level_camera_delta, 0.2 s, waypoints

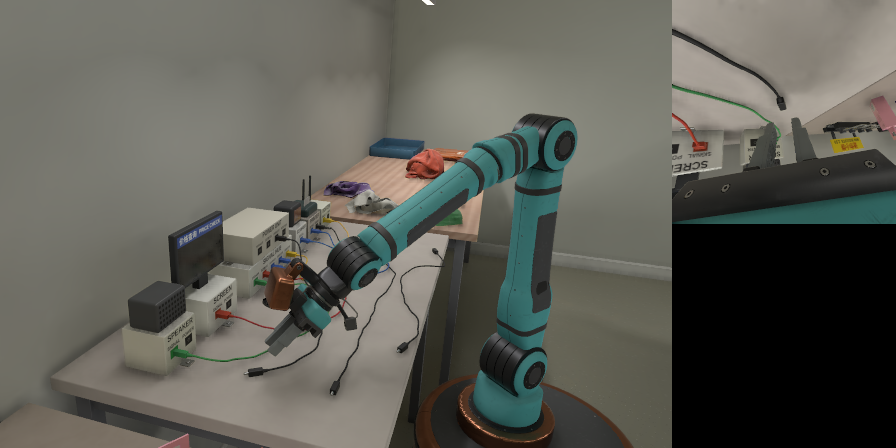R -102 538 874, -68 70 -22, 31 0 -95, 22. Camera 602, 1 31 95, 100 -4 0

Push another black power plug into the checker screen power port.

R475545492500499500500
